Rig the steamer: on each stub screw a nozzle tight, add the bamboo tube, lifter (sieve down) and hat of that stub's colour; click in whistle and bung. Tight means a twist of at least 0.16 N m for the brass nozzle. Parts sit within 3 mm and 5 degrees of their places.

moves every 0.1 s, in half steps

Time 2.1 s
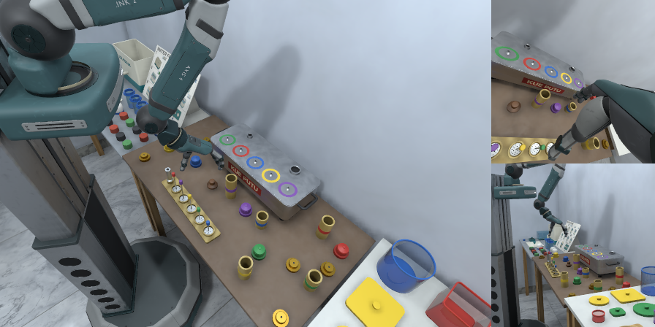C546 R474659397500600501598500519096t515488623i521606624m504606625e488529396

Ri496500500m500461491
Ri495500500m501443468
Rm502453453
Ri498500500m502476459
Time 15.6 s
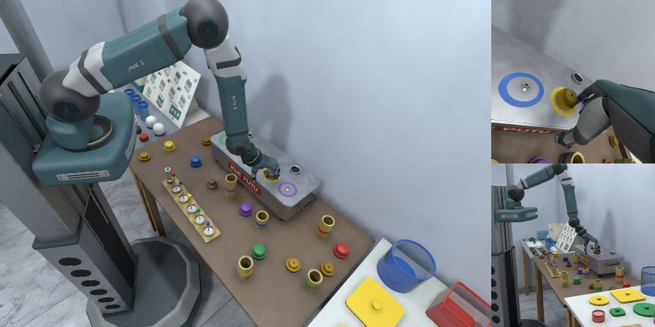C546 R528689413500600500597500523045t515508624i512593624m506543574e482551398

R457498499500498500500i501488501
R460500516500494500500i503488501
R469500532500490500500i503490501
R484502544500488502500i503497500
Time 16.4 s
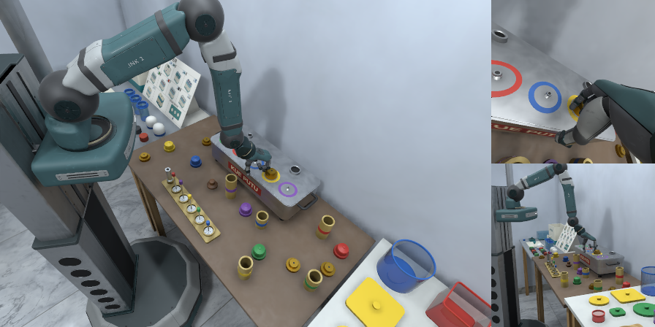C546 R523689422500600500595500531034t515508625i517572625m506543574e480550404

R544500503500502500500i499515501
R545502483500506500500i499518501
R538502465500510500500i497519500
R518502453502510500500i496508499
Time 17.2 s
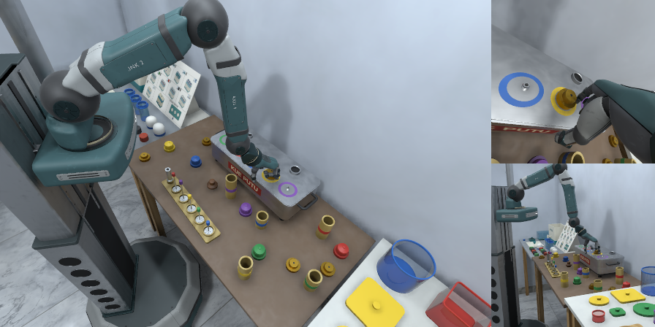C546 R529689413500600500597500523046t515508624i513594624m506543574e482551398

Ri500488501
Ri502490501
R498500502i503490500
Ri503491500
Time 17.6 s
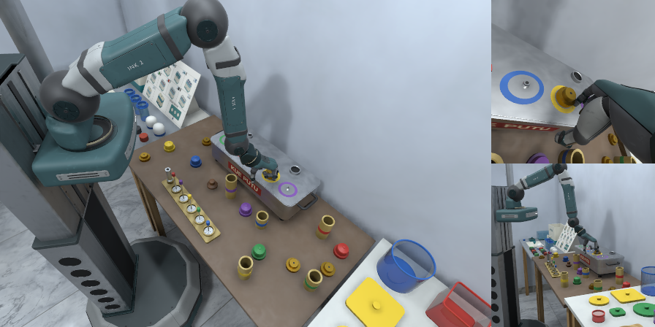C546 R528689412500600500597500523042t515508624i512587625m506543574e482550398

hold
Ri503494501
R497498503
R485498505i504497501
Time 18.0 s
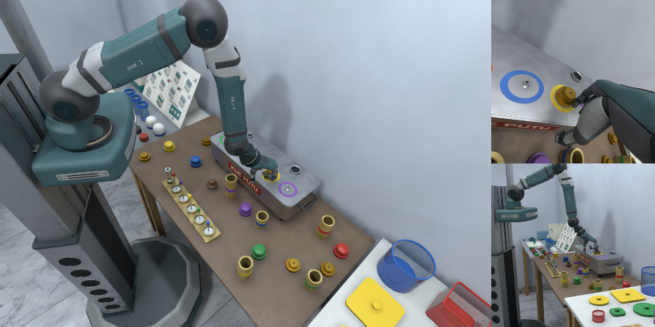C546 R528689412500600500597500523039t515508624i514582625m506543574e482550398

R468500507500496500500
R465500519500494500500i504499500
R471500531500492500500i503501500
R486500538500490500500i502504500
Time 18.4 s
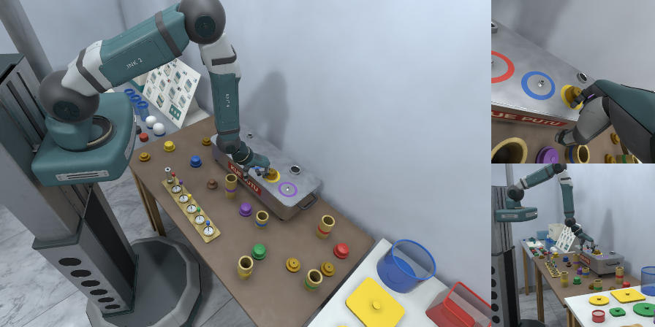C546 R521689415500600500596500526037t515508625i517578625m506543574e481549400

R499502541500490500500i501506500
R514500538500492500500i500507500
R527500535500494500500i500510500
R530500533500496500500i499512500
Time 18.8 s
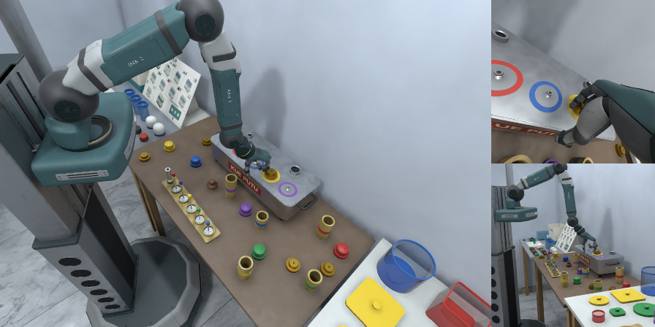C546 R524689423500600500595500532037t515508625i518578625m506543574e480550404

R528500531500496500500i499515500
R535500516i498511500
R545500499500504500500i498502500
R547500479500508500500i498496500
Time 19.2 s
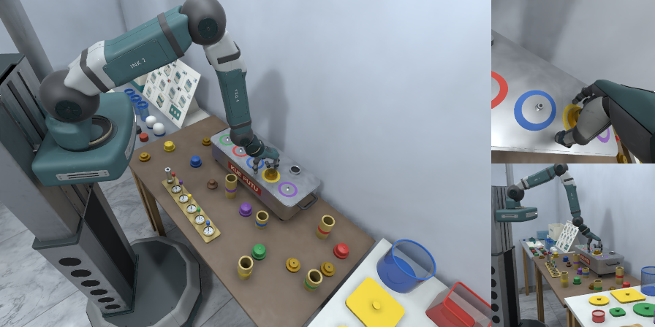C546 R532689425499600500595501531043t515508624i516590625m506543574e481552405

R540500468500510500500
R524498474i500496500
Ri500498500
R500500498500500498500
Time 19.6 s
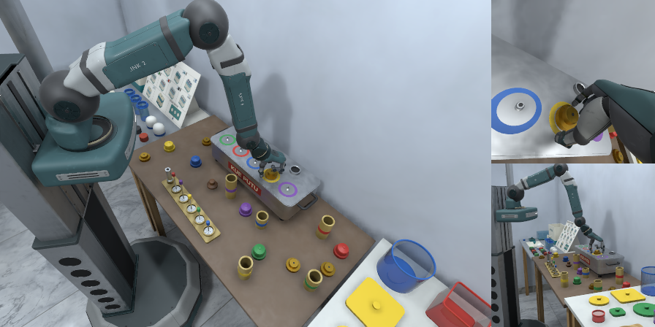C546 R536689421499600500596501527041t515508624i515585625m506543574e482553401

R500500500
hold
Rt500504500i500495500
hold
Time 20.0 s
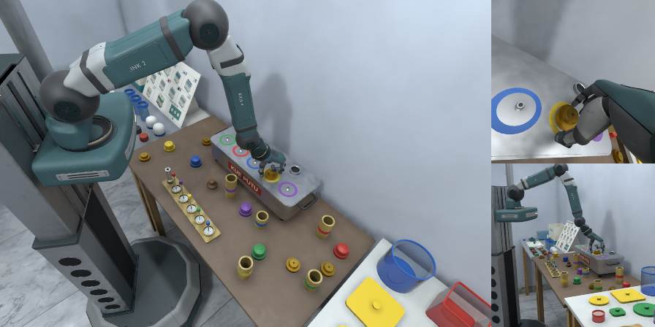C546 R536689420500600500596500527038t515510625i515583625m506543574e482553401

Ri500495500
Rt500504500i500495500
Ri500495500
Rt500503500i500495500
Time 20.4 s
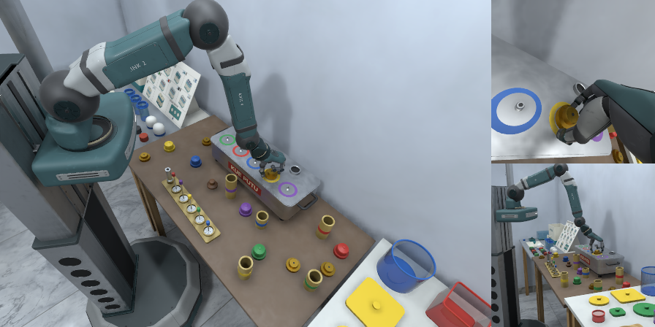C546 R536689420500600500596500527032t515514624i515577625m506543574e482553401

Rt500504500i500495500
Rt500504500i500501500
Rt500504500i500501500
Rt500504499i500494499
Rt500509499i501486498m500500497
Rt501514498i502482497
Rt501515498m500500497
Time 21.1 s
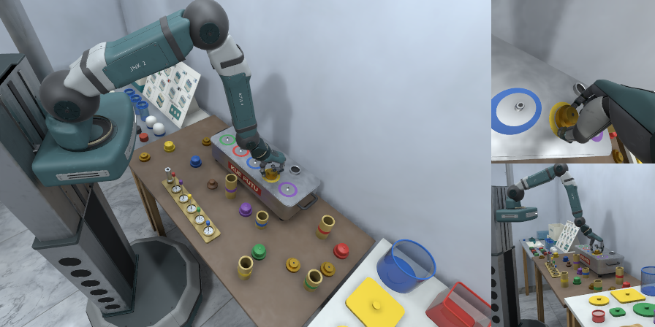C546 R536689421500600500596500527027t515517624i515574625m506543572e482553401

Rt501517497i502483496m500500497
Rt501516497m500500497
Rm500500497
Ri502483497m500500497
hold
Rm500500497
hold
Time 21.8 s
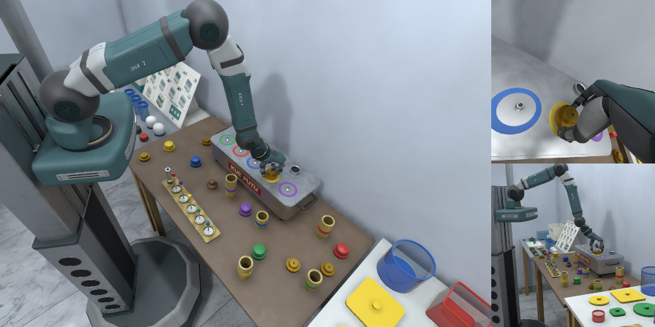C546 R536689420500600500596500527026t515517624i515574625m506544565e482553401

hold
Rm500501498
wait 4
Rt500510498i501490498m500500501
Rt500497500i500503500m500500502
Rt499495500i502505500m500500503
Rt492497500i509503500m500500503
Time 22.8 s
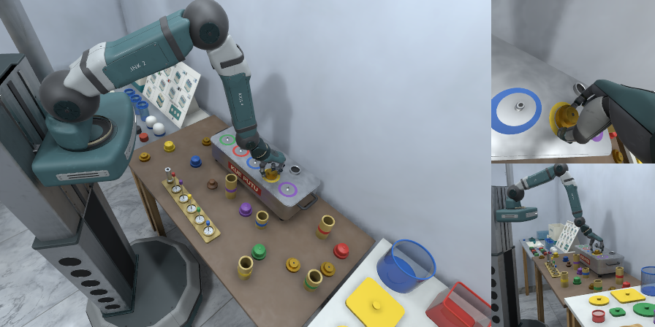C546 R536689421500600500596500527029t515516624i515576625m506544564e482553401

Rt484502500i516498500
Rt479507500i519493500m500500502
Rt484510500i514491500
Rt495512500i504489499m500500502
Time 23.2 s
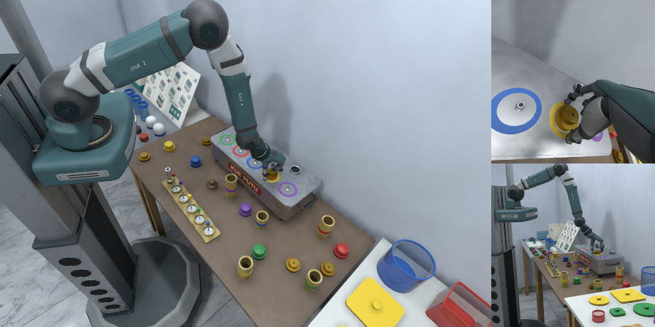C546 R536689421500600500596500527025t494518624i535572626m506544568e482553401

Rt507516500i495485498
Rt512518500i491483496
Rt514511501i491486497
Rt514510500m500500501
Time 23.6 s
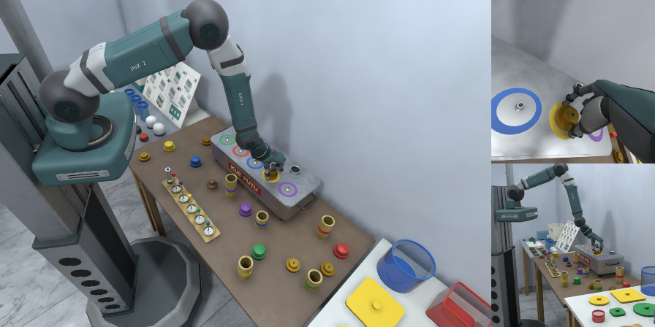C546 R536689421500600500596500527014t495527624i535567625m506544569e482553401

Rt515510499i490487496
R500500498t516510499i490487496
Rt517511498i489487495
Rt518512497i489487495
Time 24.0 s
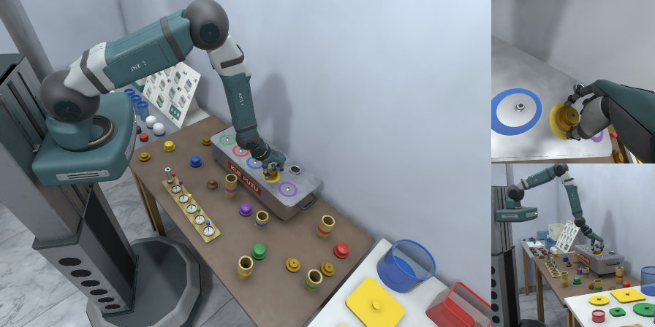C546 R536689421500600500596500528019t499523624i529570626m506544570e482553402

Rt518514497i490486496
Rt519515497i492485496
Ri494485496
Rt512515498i496486497
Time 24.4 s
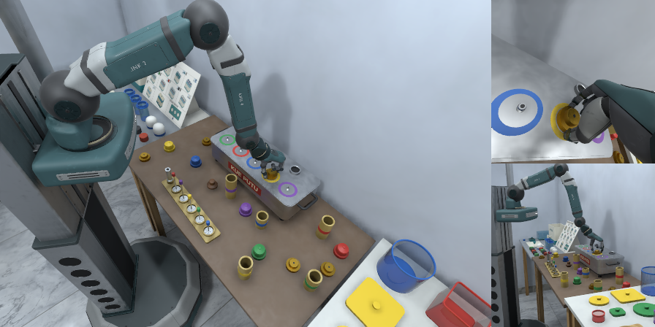C546 R536689421500600500596500528024t504519624i519572625m506544570e482553402

Rt512506500i497495499
Rt512496501i497504500
Rt512494501i497506500
hold
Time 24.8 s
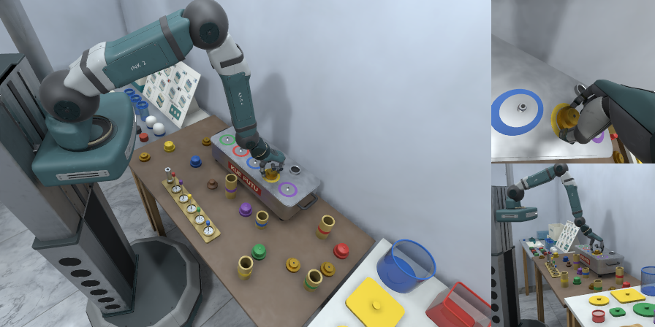C546 R536689421500600500596500528030t513515624i515577626m506544570e482553402

hold
hold
hold
Rm500500501
Rt500501500i501501500m500499504
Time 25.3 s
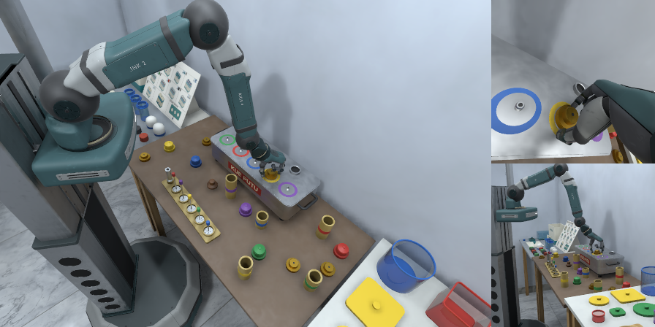C546 R536689420500600500596500527034t515513625i515579626m506544570e482553401

Rm500499504
R500498500t500496500i500506500
R500482500
R500462498500502500500m500500501
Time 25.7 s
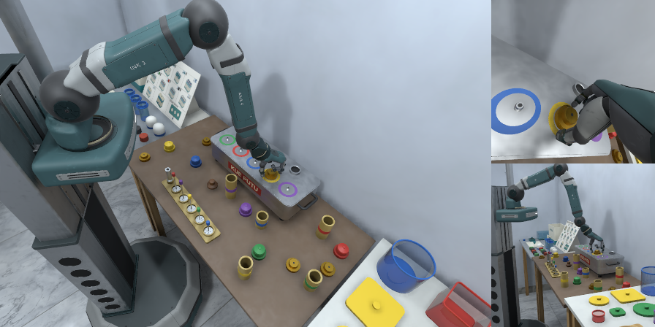C546 R537687420500600500596500527038t515511625i515583626m506543574e482552401

R507438485500504500500
R519422467500508500500
R535444442500514502500
R550480419500518502500
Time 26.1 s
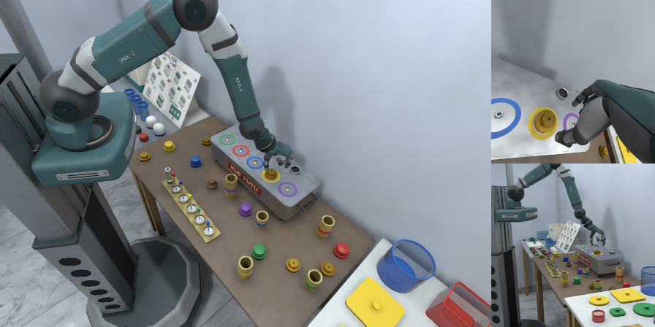C546 R540674414500600500598500521040t515509624i515585626m506543574e478542396

R557512408500520500500
R555530407500520498500
R552538409500518498500
R552538409498518498500
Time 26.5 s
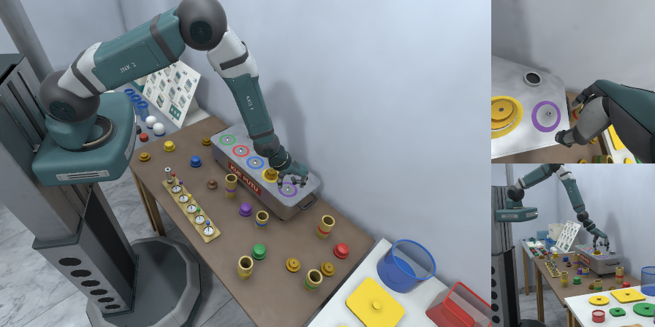C546 R552679395500600500600500507040t515509624i515585626m506543574e483548386

R555540407498518498500
R555540407498516498500
R553540407499516496500
R550538409499516496500
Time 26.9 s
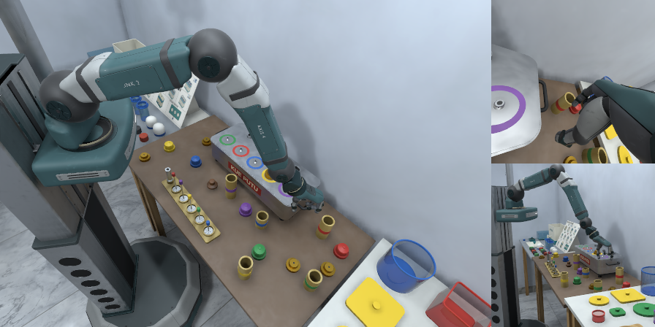C546 R562687378501600500600499496040t515509624i515585626m506543574e488560376

R552538409499516496500
R552540409498514498500
R552542411498514498500
R549546412499514496500
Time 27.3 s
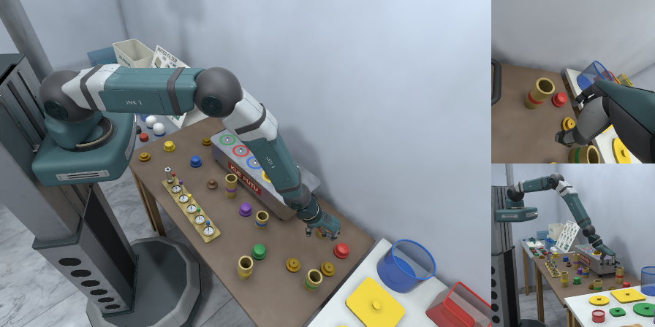C546 R574695359502600500599498485040t515509624i515585626m506543574e491575367

R545558422499512496500
R537566434498508498500
R523560460498504498500
R510546482
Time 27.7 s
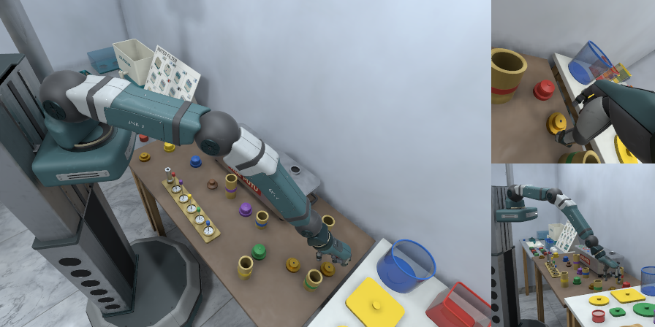C546 R582708344503600499597496478040t515509624i515585626m506543574e490596361

R503524495
R500508498
hold
hold
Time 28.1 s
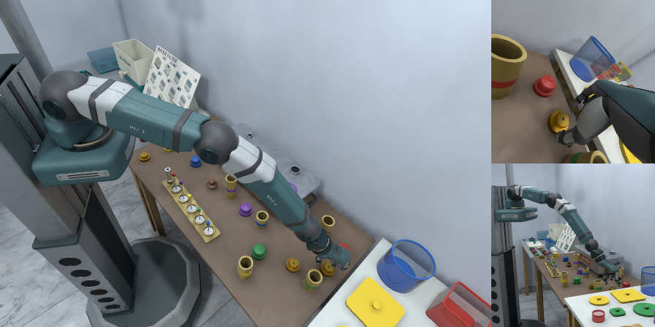C546 R583712342504600499597495477040t515509624i515585626m506543574e490600361

hold
hold
R502498502
hold
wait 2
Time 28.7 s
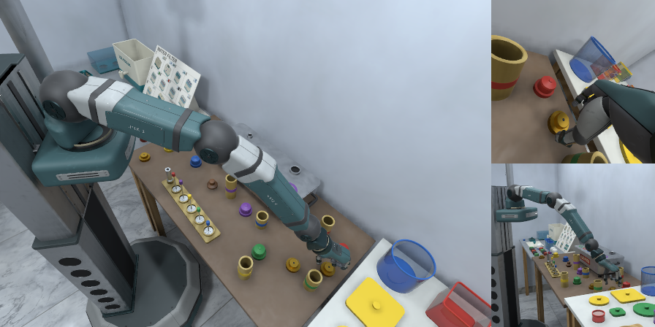C546 R583712343504600499597495477040t515509624i515585626m506543574e490600361

R500522500t500506500i500496500
R500542498500502500500
R500544500i500496500
R500528500t500504500i500495500
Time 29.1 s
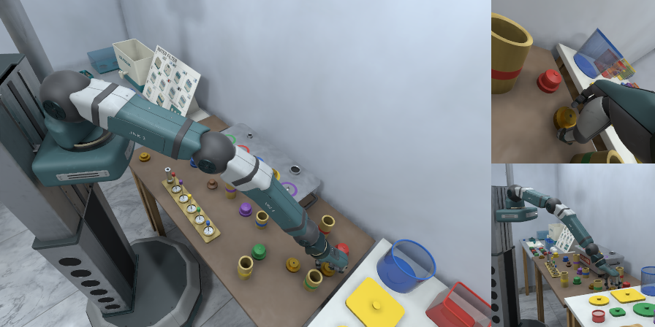C546 R584719343504600499597496477033t515514625i515581626m506543574e488609361

R500514500t500503500i500495500
Rt500503500i500495500
R500500500500500500500t500499500i500494500
Ri500494500
Rt500503500i500497500
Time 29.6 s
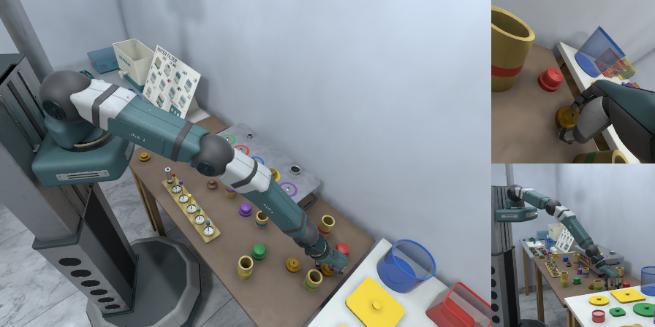C546 R584720343504600499597495477029t515515625i515575626m506543574e488611361

Rt501510499i501492499m500500498
Rt501517497i502487497m500500497
Rt501517497i502485497m500500497
R500490500t501518497i502483496m500500497
